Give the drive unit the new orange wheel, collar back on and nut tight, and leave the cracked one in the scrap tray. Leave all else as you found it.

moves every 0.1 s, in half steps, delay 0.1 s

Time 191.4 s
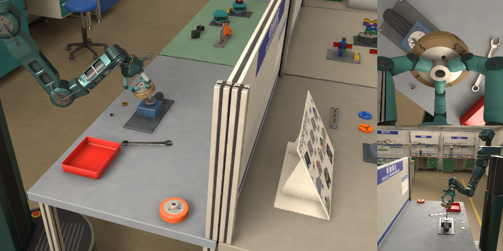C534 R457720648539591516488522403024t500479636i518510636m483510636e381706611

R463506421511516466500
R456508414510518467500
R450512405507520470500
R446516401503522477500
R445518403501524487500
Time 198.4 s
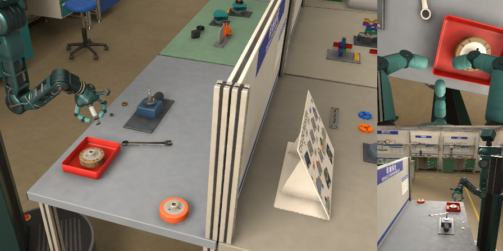C534 R415732603526597498446513417042t500471637i525514637m474515637e339714610

B500500578
B500500574
B500500567
B500500559
R500500497 B500500550
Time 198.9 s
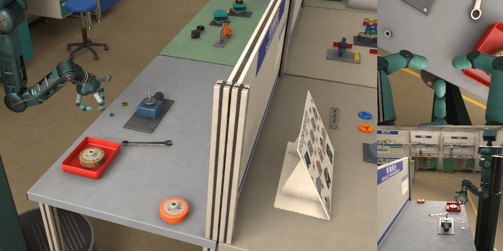C534 R411732627525597505470513405042t500471637i525514637m474515637e336714613

B500500539
B500500526
B500500513
R501500499 B505500503
B517500499
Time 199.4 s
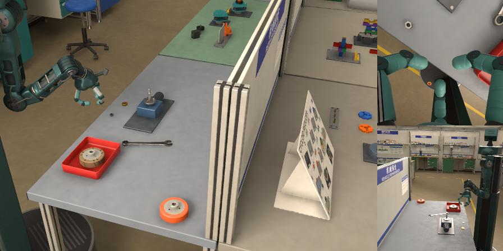C534 R407732638524597508483513402042t500471637i525514637m474515637e335714614

B533500499
B547500500
B555500500
B558500500
B556500501
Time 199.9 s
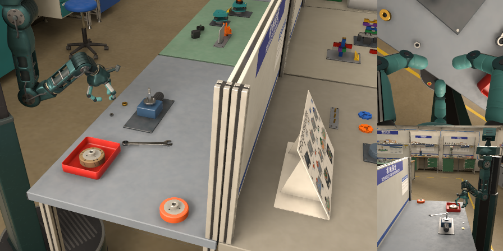C534 R421732649524597509482513402042t500471637i525514637m474515637e349714626

B549500501
B537500501
B521500500
B507500498
B502500492
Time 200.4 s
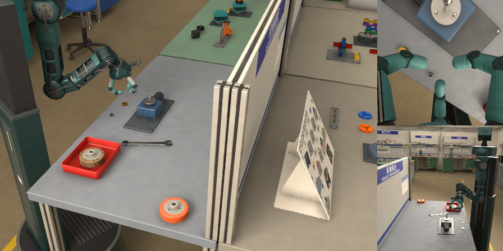C534 R440732663524597508483512402042t500471637i525514637m474515637e367714640

B503500482
B507500470
R506502503 B510500460
B513500451
B515499443
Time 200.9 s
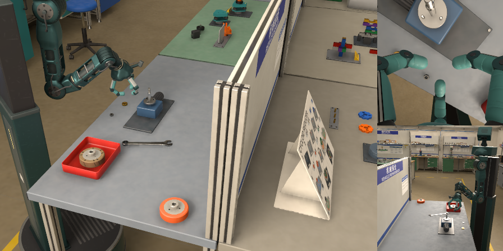C534 R443732658525597507475513404042t500471637i525514637m474515637e370714641

R500498497 B517499435
B518499430
B519499425
B520499420
B521498417
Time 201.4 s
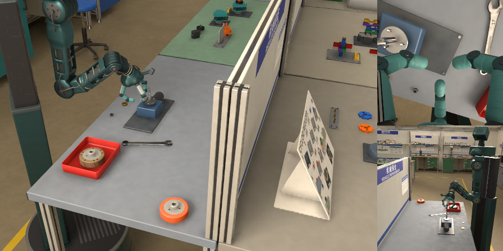C534 R456732641526597501453513413042t500471637i525514637m474515637e380714642

B521498416
B521498417
B521498419
R499500499 B520498421
B519498426
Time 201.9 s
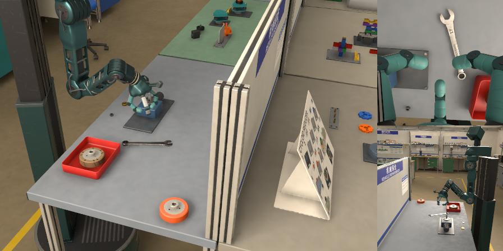C534 R465732616525597493429513431042t500471637i525514637m474515637e393714640

B518499431
B516499438
B514499445
B512499453
R499500501 B510499463
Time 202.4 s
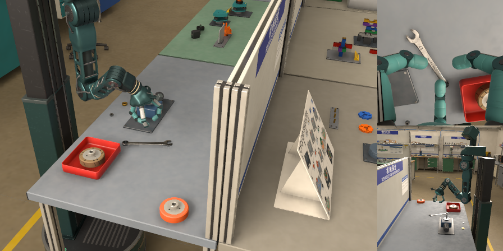C534 R467732595522597487414513450042t500471637i525514637m474515637e403714636

B507499473
B504499483
R500498503 B501499492
hold
hold
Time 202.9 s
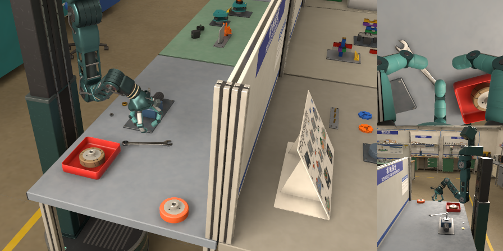C534 R467732588521597485410513458042t500471637i525514637m474515637e406714633

R500500500
hold
hold
hold
hold
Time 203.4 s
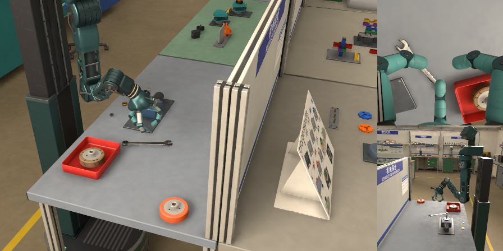C534 R466732588521597485410513458042t500471637i525514637m474515637e406714634

R503498489496504493500 B500500500
R507496476490508487500
R511494460484510479500
R515494450480514475500
R518492442477516472500
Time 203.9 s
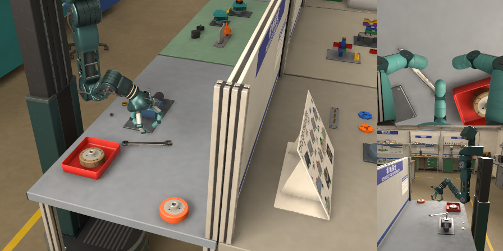C534 R468731583528593478410518461042t500471637i525514637m474515637e404714636

R521492439476516470500
R522490432476516470500
R524490425477516472500
R528488412480518475500
R532486402483518477500
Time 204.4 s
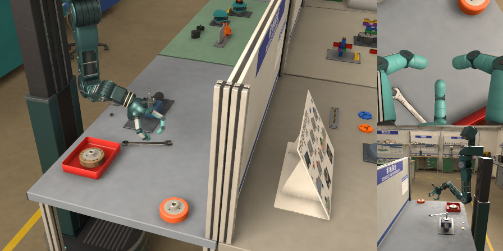C534 R474728565546577456412535469042t500471637i525514637m474515637e403714640

R537484395490518484500
R538482394500516494500
R538480394511514506500
R539480395521514513500
R535482405528512517500
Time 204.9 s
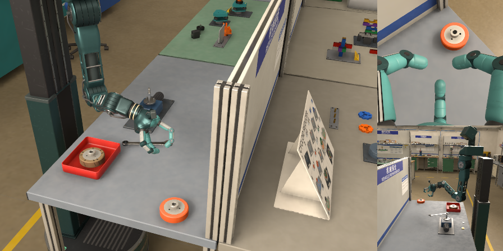C534 R484724538545571446411542481042t500471637i525514637m474515637e413714621

R531484415531510520500
R527486425533510521500
R524486431531508523500
R523486435531508523500
R523486441531508520500
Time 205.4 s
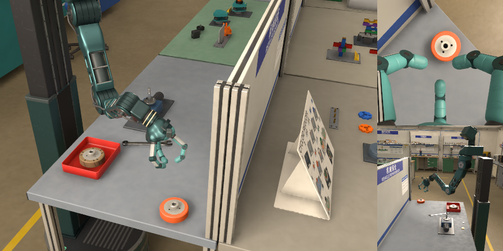C534 R491721516526590465404528499042t500471637i525514637m474515637e431702589

R520490452525506517500
R513494465518504513500
R506496483510502507500
hold
hold
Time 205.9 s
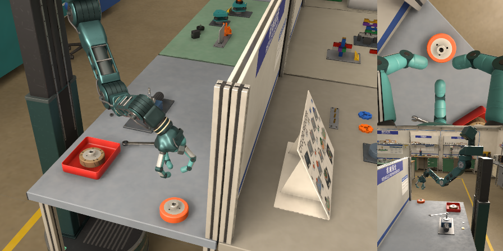C534 R495719505512598483401513508042t500471637i525514637m474515637e440685572

hold
R500502500
R500510500e500510500
R500524500e500524500
R500540500e500538500
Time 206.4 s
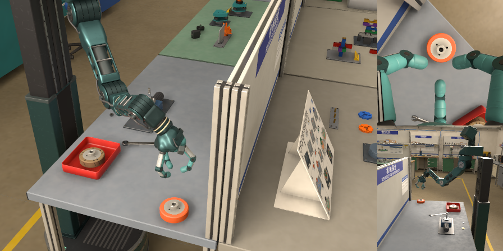C534 R495719505512598483401513508042t500471637i525514637m474515637e440686572

R500552500e499546501
R500554500e499546501
R500546500e500544500
R500540500e500542500
R500538500e500542500
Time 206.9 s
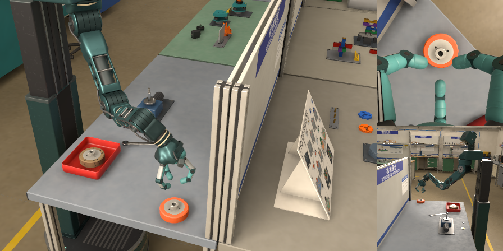C534 R495732505512598483401513508042t500471637i525514637m474515637e440697572

R500540500e500542500
R500538500e501542499
R500528500e503538497
R500512500
hold
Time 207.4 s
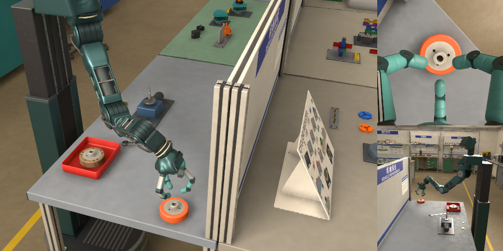C534 R495741505512598483401513508042t500471637i525514637m474515637e440708572

hold
hold
hold
R501510501503496503500
R501518501507490507500
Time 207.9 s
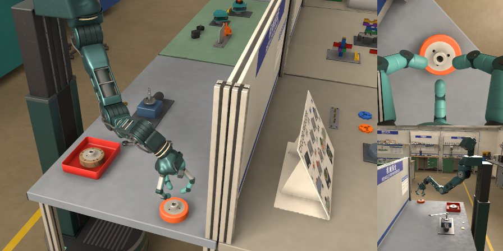C534 R495742505512598483401513508042t500471637i525514637m474515637e440708572

R503526500513482510500
R503534500516478513500
R501540501517476514500
R503540503517478514500
R501540504511486508500
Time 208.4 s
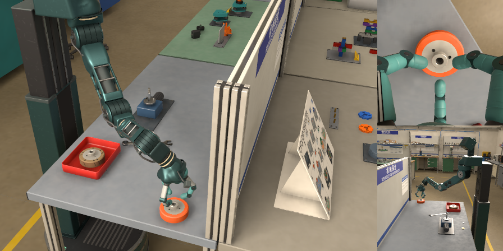C534 R495749506504600495400504493042t500471637i525514637m474515637e444699565

R500540503
R499534501
R500520500t500504500i497498500m503498500
R500512500t500506500i495497500m505497500
hold
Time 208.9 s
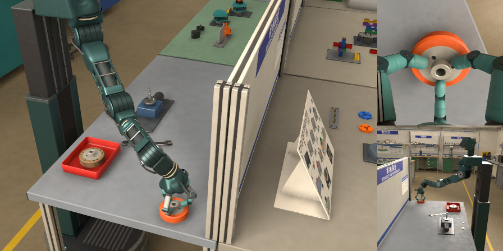C534 R495758507500600500401500487041t500471637i525514637m475515637e446691562

Rt500504500i495497500m505497500
Ri495497500m505497500
Rt500503500
Rt500503500i500500499m502499500
Rt500499499i499499499
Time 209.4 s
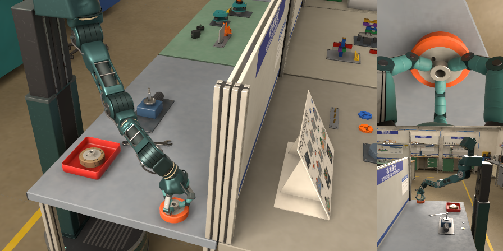C534 R495758506500600500401500487027t500478637i519511637m481511637e446691561

Rt500503497i492496495m507496495
Rt500508494i486492491m513492491
Rt500512492i482490487m517490487
R501502501t500511494i483490489m516491489
hold
R501500501
R501494501
R501484501i483490488
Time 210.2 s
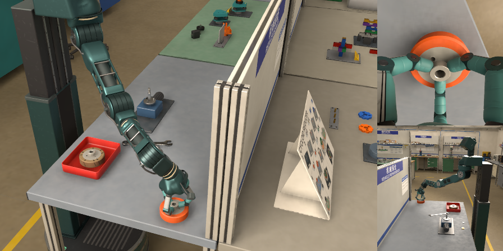C534 R495759506500600500401500488024t500479635i518510636m482510636e446691562

R500458500
R500434500
R499434499
R500446500
R500468500492500494500
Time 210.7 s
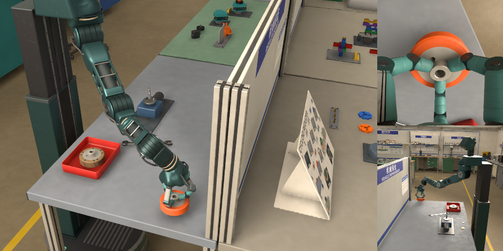C534 R495748507500600500401500487024t500479636i518510636m482510636e446693562

R499486501483500489500
R496500504476500484500
R497496503472500480500
R497498506472500480500
R499496504470500479500
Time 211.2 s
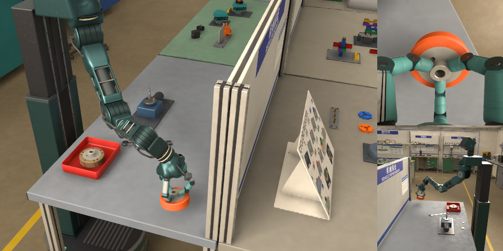C534 R495745507511598484401509487024t500479636i518510636m482510636e441706570

R497498503470500479500
R497498503470500479500
R497500503470500479500
R497500503470500479500
R496500504472500480500
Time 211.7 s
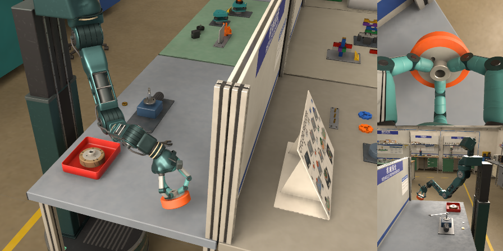C534 R495745506529587459404524482024t500479636i518510636m482510636e433720583

R499498504472500480500
R499498504473500482500
R497500503479500484500
R496500501489500492500
hold
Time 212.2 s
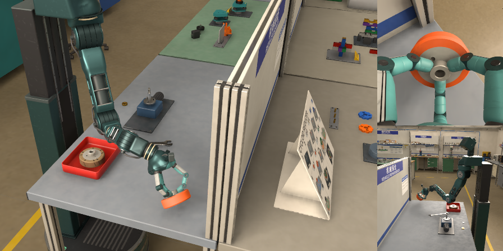C534 R495745507542569441409534475024t500479636i518510636m482510636e427728594

R500496500
hold
hold
R499496501499500499500
R499494501
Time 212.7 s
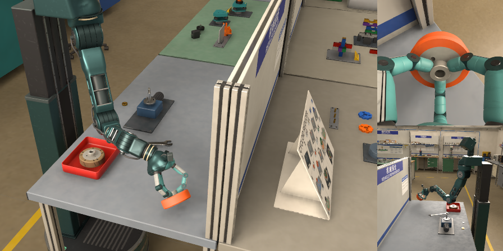C534 R495745507543567440410535475024t500479636i518510636m482510636e426729594

R499486501e500490500
R499472501e500476500
R500458500e500462500
R499450501e501456499
R499444501e501454499
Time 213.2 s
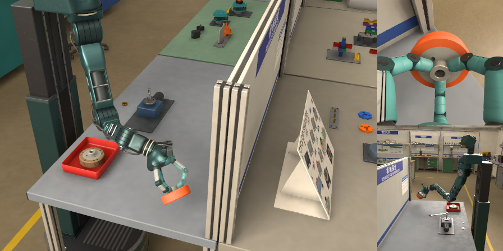C534 R495738506543567439410535475024t500479636i518510636m482510636e426725594

R499446501e501456499
R499450501e501456499
R500456503e500458500
R500458503e501458501
R500458503e501458501
